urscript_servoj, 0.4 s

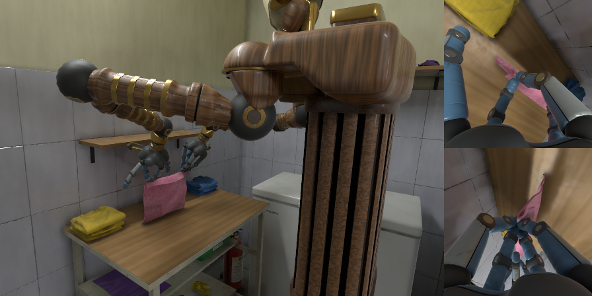R joints 58 81 -95 122 60 -64 -71, 699 -161 242, 46 27 -85, -72 68 -17, 8, tips 0 -18 179, 9 2 181, -3 10 183, -4 -4 181. L joints 37 101 -108 119 60 -61 -88, 705 70 241, 48 -11 -87, 88 0 48, 1, tips 0 8 179, 115 0 177, -1 -12 179, -115 0 177. Torso joints 383. Base. Camera -239 828 592, 56 -81 -17, -82 -58 3
servoj([1.0104, 1.4120, -1.6579, 2.1289, 1.0524, -1.1184, -1.2326]) # right
rq_move(244) # right
set_thumb([0.000, -0.018, 0.179]) # right
set_index([0.009, 0.002, 0.181]) # right
set_middle([-0.003, 0.010, 0.183]) # right
set_ring([-0.004, -0.004, 0.181]) # right
servoj([0.6418, 1.7711, -1.8840, 2.0764, 1.0490, -1.0595, -1.5304]) # left
rq_move(254) # left
set_thumb([0.000, 0.008, 0.179]) # left
set_index([0.115, 0.000, 0.177]) # left
set_middle([-0.001, -0.012, 0.179]) # left
set_ring([-0.115, 0.000, 0.177]) # left
set_torso([0.383])
set_base([0.000, 0.000, 0.0000])

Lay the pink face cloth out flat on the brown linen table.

servoj([1.0309, 1.4082, -1.6831, 2.1675, 1.0492, -1.1230, -1.2085]) # right
rq_move(255) # right
set_thumb([0.000, -0.010, 0.175]) # right
set_index([-0.008, 0.000, 0.172]) # right
set_middle([0.000, -0.010, 0.172]) # right
set_ring([0.012, 0.000, 0.173]) # right
servoj([0.6455, 1.7668, -1.8996, 2.1147, 1.0441, -1.0677, -1.5002]) # left
rq_move(255) # left
set_thumb([0.000, 0.000, 0.174]) # left
set_middle([0.000, 0.000, 0.172]) # left
set_torso([0.382])
set_base([0.000, 0.000, 0.0003])
